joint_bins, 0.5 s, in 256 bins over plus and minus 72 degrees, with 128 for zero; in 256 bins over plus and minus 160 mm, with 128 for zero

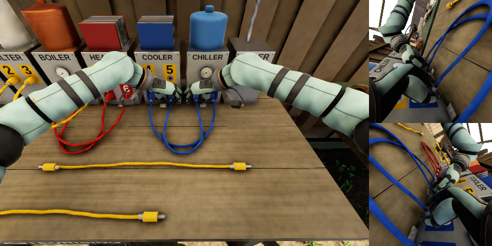R joints 98 47 -69 72 121 -51 -41, 700 -39 43, 38 11 -92, 7 99 15, 23, tips 13 21 105, 18 57 105, 4 57 105. L joints 93 46 -58 71 120 -59 -46, 700 48 45, 41 -14 -90, 2 99 -15, 23, tips 13 -22 104, 18 -57 105, 3 -57 105. Torso joints 111. Base. Head 0 27. Camera 254 0 389, 70 0 -72, 0 -100 0

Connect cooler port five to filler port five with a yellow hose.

131 132 128 133 127 127 134 71 128 128 128 128 127 128 128 128 128 130 133 128 135 127 127 135 71 128 128 128 128 128 128 128 128 128 128 128 128 128 128 128
